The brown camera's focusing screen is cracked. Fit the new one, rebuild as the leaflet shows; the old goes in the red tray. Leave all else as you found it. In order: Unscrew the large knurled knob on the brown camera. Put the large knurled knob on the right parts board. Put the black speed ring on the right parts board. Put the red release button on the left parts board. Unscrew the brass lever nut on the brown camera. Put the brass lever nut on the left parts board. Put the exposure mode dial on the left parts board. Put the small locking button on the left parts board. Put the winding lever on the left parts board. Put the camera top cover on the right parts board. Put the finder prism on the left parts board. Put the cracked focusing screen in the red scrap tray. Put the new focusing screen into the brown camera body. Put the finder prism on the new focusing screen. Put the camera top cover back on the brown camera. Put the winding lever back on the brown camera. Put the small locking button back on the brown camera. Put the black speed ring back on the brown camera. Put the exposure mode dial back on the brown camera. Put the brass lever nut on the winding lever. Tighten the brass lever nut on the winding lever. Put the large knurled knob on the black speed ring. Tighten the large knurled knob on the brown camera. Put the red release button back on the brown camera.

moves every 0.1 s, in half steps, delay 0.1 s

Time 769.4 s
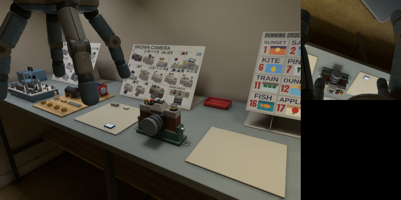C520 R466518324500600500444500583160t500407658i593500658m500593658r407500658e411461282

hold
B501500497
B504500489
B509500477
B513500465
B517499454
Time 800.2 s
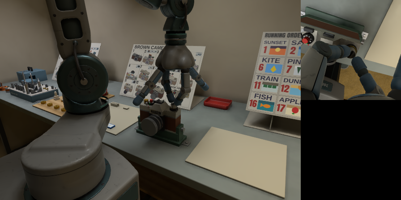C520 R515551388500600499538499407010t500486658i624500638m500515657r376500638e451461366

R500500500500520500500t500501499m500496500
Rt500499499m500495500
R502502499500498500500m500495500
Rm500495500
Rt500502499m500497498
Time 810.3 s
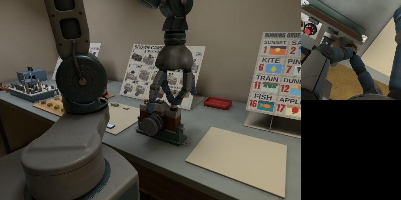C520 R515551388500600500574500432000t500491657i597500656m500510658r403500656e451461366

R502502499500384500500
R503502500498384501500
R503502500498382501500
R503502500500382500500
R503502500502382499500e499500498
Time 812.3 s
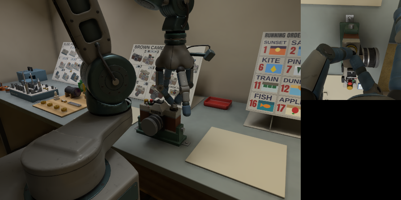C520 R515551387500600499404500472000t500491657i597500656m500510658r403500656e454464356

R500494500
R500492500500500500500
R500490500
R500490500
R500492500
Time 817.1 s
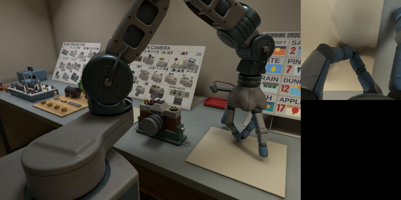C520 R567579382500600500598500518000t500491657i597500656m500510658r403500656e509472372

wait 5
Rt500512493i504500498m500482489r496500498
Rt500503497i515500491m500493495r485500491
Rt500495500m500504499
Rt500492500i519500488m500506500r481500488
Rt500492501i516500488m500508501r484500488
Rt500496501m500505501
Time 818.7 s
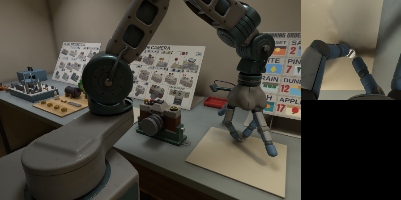C520 R567578382500600500598500518014t500483658i624500639m500517657r376500639e509472372

R486446501t500499500
R467438503500492500500
R447438506500480500500
R424442507500466500500
R408444509500452503500
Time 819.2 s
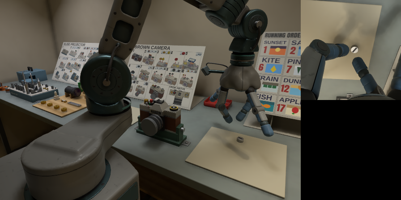C520 R558563383501600500596499527015t500482658i624500639m500517657r376500639e497466370

R396448510500446503500
R389452511498444501500
R387456512498444501500
R391460510498446501500
R405468509500456503500
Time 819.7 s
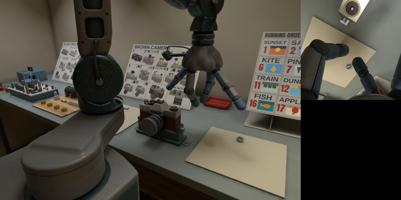C520 R531550386501600500572499569015t500482658i624500639m500517657r376500639e468461368

R422476508498470504500
R445488505498482504500
R467498503
R483502501
hold
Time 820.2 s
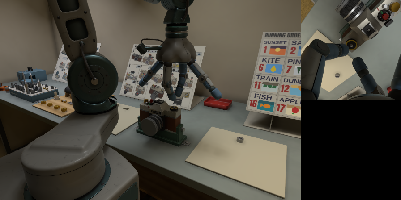C520 R515546387500600500557500582015t500482658i624500639m500517657r376500639e450462364

R498500501500500500500
hold
R500500500
R502506499
R500518500
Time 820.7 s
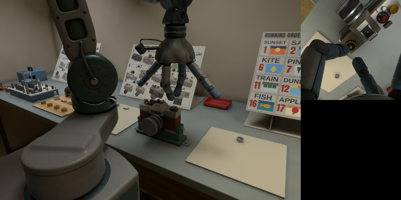C520 R515547387500600500557500582015t500482658i624500639m500517657r376500639e450462363

R498530501
R498532501
R500526500
R502516499
R500508500
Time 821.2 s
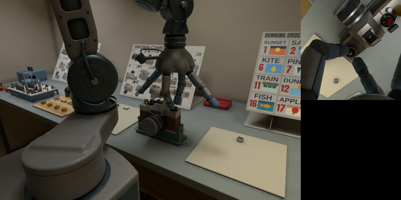C520 R515553388500600500557500582015t500482658i624500639m500517657r376500639e452461364

R500504500
hold
hold
Rt500506500m500495500
hold
Rt500506500m500495500
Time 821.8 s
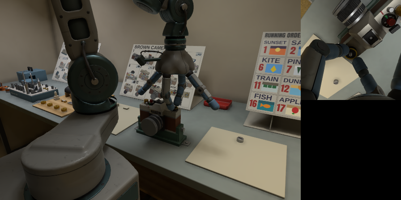C520 R515554388500600500557500582014t500483658i624500639m500516657r376500639e453461364

Rt500506499m500495500
Rt500502499m500498499
Rt500505497i499500501m500494496r501500501
Rt500508495i496500504m500489493r504500504
Rt500509495i493500506m500487493r507500506
Ri493500506r507500506
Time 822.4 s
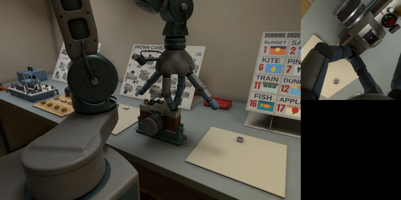C520 R515554387500600500557500582006t500488658i623500639m500513658r377500640e452461364

Ri493500506r507500506
Ri493500505r507500505
Ri494500505r506500505
hold
Ri494500504r506500504
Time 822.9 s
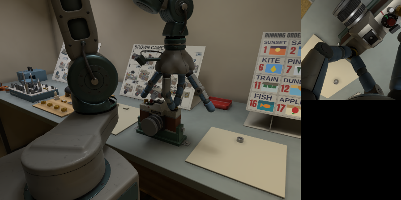C520 R515554387500600500557500582006t500488658i613500647m500513658r387500647e452461364

R501490502i498500502r502500502
R500476500
R510470490i499500500r501500500
R523474474i501500500r499500500
R544494453
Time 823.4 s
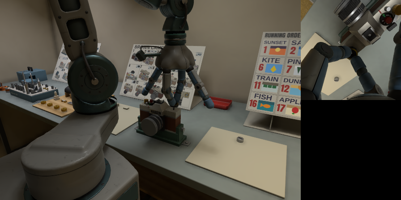C520 R515550387500600500557500582006t500488658i608500651m500513658r392500651e451461364

R562516433i497500502r503500502
R575536418i499500500r501500500
R579548413
R576554415i499500501r501500500
R572558420i495500503r505500503
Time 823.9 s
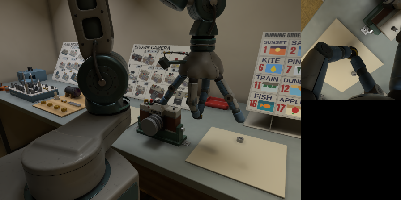C520 R531555369499600501557500582006t500488658i608500651m500513658r393500651e466461365

R562560433r507500504
R549562446i499500501
R531564465i499500500
R516564482e555512495
R506554495i501500499r502500501
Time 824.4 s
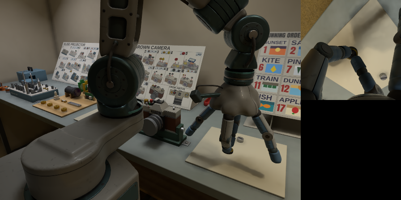C520 R546571353499600501557500582006t500488658i605500653m500513658r399500655e490461360

R501536502i497500501
R498520501i496500502
R498510501
R498506501t500507496i501500499m500489494r497500498
Rt500500498i513500492m500497497r487500492
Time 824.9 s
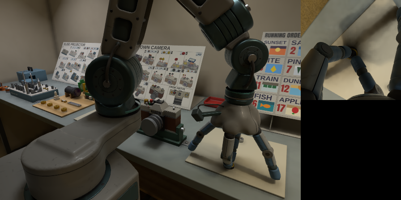C520 R547580352500600500557500582006t500488658i601500654m500513658r401500655e496463360

R500500500t500495499i518500489m500504499r485500491
Rt500493500i518500488m500506500r486500491
Rt500493501i513500489m500507501r486500490
Rt500497501m500504501r489500491
Rr492500493
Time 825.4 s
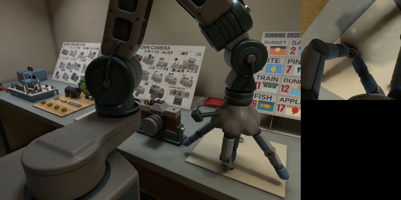C520 R547580352500600500557500582017t500482657i620500642m500518657r384500645e497463360

hold
hold
R500488500
R500472500
R500456500
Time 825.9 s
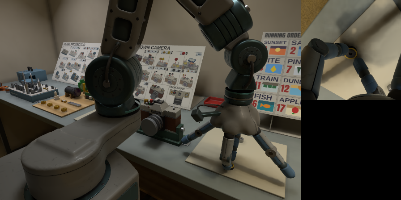C520 R547579352500600500557500582019t500481658i624500638m500519658r376500638e496463360

R500448500
R500456500
R500470500
hold
hold
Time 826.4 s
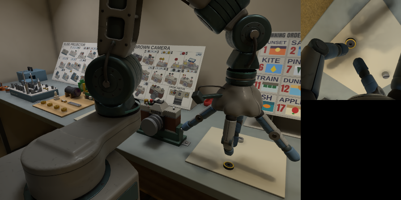C520 R546569352500600500557500582019t500481658i624500638m500519658r376500638e488461361

R500500500
hold
hold
Rt500496501m500504501
Rt500479506m500521506
Rt500452506m500548506
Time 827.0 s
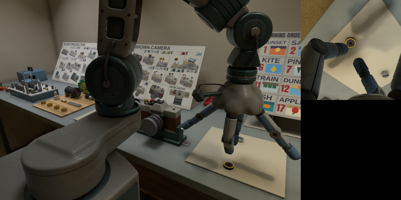C520 R546568352500600500557500582023t500479658i624500638m500521658r376500638e488461361

Rt500441500m500564500
Rt500447494m500556495
Rm500535493
hold
hold
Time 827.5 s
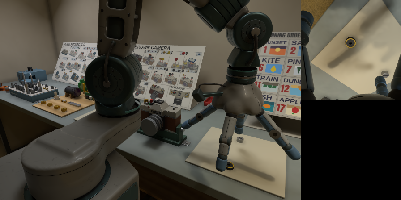C520 R546568352500600500557500582159t500410659i624500638m500588660r376500638e488461361

hold
R500492500t500512500m500489500
R500482500m500488500
R497466502t500510499m500490499
R494454505t500510499m500491499
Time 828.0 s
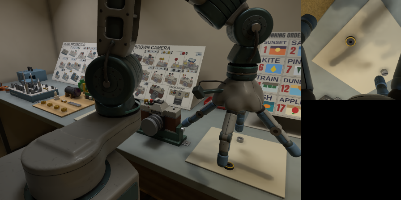C520 R546566352500600500557500582146t500418658i624500638m500583658r376500638e487461361

R490446510500498500500t500511499m500490499
R486444514500496500500t500512500m500489500
R480448520500494500500t500512500m500489500
R474454525500490503500t500513500m500488500
R468462530500488503500t500512500m500488500
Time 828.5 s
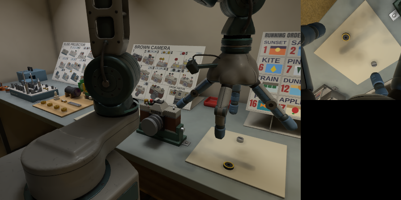C520 R543553355501600500555500584119t500432657i624500638m500571658r376500638e476460363

R463468534500486500500t500512500m500489500
R457476539500484500500t500512500m500488500
R453482544501484502500t500512497m500488500
R448488551501482502500t500512487m500488499
R444492555500482500500t500511479m500488489
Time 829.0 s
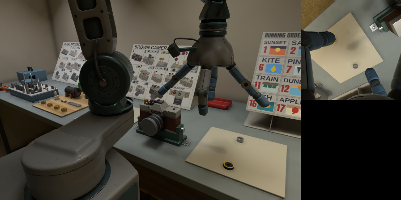C520 R532545366500600500542500591079t500454656i624500638m500552658r376500638e463461365

R436496561500480500500t500512475m500488481
R433500563501478502500t500511482m500486472
R434500565501478502500t500511490m500488478
R434502565500478503500t500509497m500489487
R434504562500478500500t500512499m500490495
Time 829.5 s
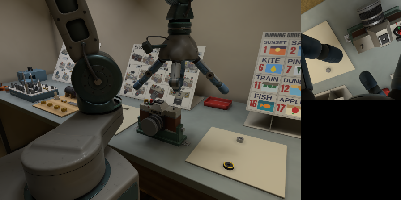C520 R515544383500600500524500597040t500472628i624500638m500532630r376500638e449463363

R436508561500480500500t500505500m500489498
R442512553501484502500t500505500m500494499
R452514546501488502500m500495500
R464518536501492502500t500501500m500499500
R474520525501494502500t500503497i499500501m500494496r501500501
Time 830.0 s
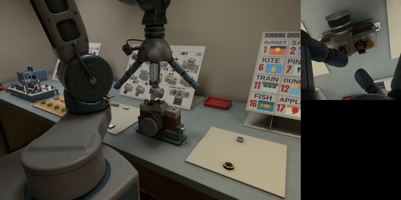C520 R500547397500600499510501600020t500482627i624500638m500521627r376500638e442463359

R487520513t500501500i500500499m500497500r500500499
R494514505t500504497i499500501m500494495r502500501
Rt500499501i501500499m500501501r499500499
R500502500t500499501m500500502
hold
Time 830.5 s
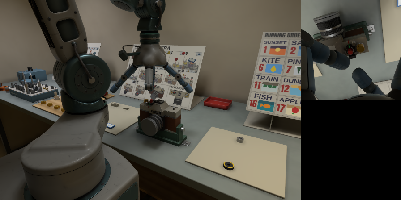C520 R498551400500600500508500600014t500484626i624500638m500517625r377500638e443462359

hold
hold
R502508499
R500518497
R500530500e503496513
R500534500e505494519
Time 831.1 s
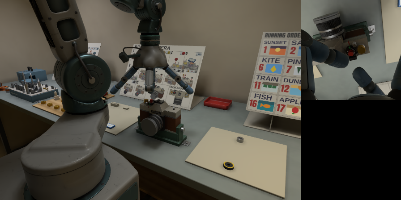C520 R498552399500600500508500600015t500483627i624500638m500517628r376500638e444462359

R500528500e504496515
R500518500e502496509
R500510500e501498507
R500506500e499498506
R500504500e498498504
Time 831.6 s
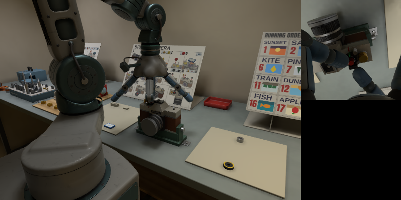C520 R498559399499600500508500600015t500483627i624500638m500517628r376500638e445461363

hold
hold
Rt500505501m500495500
hold
Rt500505500m500495500
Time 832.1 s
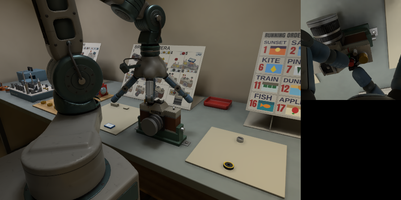C520 R498559399500600500508500600014t500483627i624500638m500516628r376500638e445461364

Rt500505500m500495500
Rt500505500m500495500
Rt500505500m500495500
Rt500501499m500499499
Rt500503496i498500502m500495495r504500503
